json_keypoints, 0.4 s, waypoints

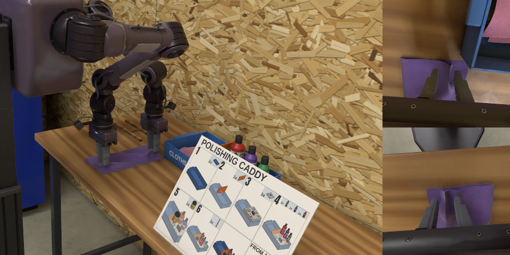R 269 -7 36, -1 -5 -100, 4 100 -5, 26. L 481 -15 36, 0 -5 -100, -4 -100 5, 26. Base. Camera -593 -1331 846, 64 67 -39, 74 -66 8
{"right": {"points": [269.9, -1.0, 155.4, 268.5, -30.2, 36.7, 270.1, 16.1, 34.4]}, "left": {"points": [481.0, -9.2, 155.7, 479.7, -38.4, 37.0, 481.6, 7.8, 34.7]}, "base": [0.0, 0.0, 0.000]}

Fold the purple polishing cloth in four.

{"right": {"points": [274.2, -7.6, 181.6, 269.7, -35.5, 62.4, 275.0, 13.6, 60.9]}, "left": {"points": [480.6, -2.6, 181.3, 479.0, -31.9, 62.4, 477.0, 17.4, 60.5]}, "base": [-0.1, 0.0, 0.000]}
